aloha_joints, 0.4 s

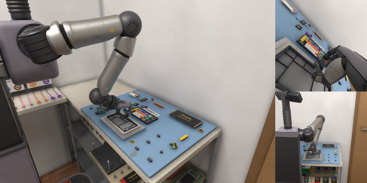R joints 107 19 1 138 -7 80 -10, 354 -177 56, 23 2 -97, 97 -11 23, 6, tips 15 25 91, 15 51 92, 5 37 55, -8 34 50. Torso joints 795. Base. Camera -28 -756 486, 56 72 -40, 78 -62 -2
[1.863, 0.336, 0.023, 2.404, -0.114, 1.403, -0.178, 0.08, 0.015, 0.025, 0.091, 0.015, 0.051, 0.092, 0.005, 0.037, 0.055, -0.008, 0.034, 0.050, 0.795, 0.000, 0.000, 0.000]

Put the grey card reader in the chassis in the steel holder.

[1.746, 0.265, 0.107, 2.376, -0.139, 1.545, -0.245, 0.00, 0.015, 0.030, 0.088, 0.016, 0.044, 0.089, 0.005, 0.037, 0.054, -0.008, 0.034, 0.049, 0.793, 0.000, 0.000, 0.000]
